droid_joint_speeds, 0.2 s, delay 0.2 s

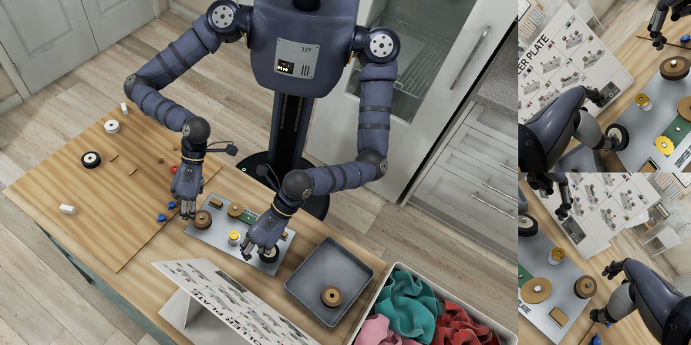R joints 48 45 -53 116 35 -85 55, 539 -188 107, 0 0 -100, 100 0 0, 71, tips 15 3 124, 24 90 125, 6 90 125, -10 40 66, -21 39 59. L joints 49 12 -42 87 34 -80 12, 614 16 108, 0 0 -100, -85 53 0, 72, tips 15 -3 124, 24 -90 125, 6 -90 125, -10 -40 66, -22 -39 59. Torso joints 711. Base. Camera 1061 75 1075, -57 -9 -82, -23 97 5

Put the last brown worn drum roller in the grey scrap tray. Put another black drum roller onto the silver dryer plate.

[-0.33, 0.67, 0.24, 0.12, 0.22, 0.43, -0.05, 0.25, 0.000, 0.000, 0.000, 0.000, 0.000, 0.000, 0.000, 0.000, 0.000, 0.000, 0.000, 0.000, 0.000, 0.000, 0.000, 0.04, -0.45, -0.22, -0.16, -0.29, -0.05, 0.27, 0.25, 0.000, 0.000, 0.000, 0.000, 0.000, 0.000, 0.000, 0.000, 0.000, 0.000, 0.000, 0.000, 0.000, 0.000, 0.000, -0.002, 0.000, 0.000, 0.00]
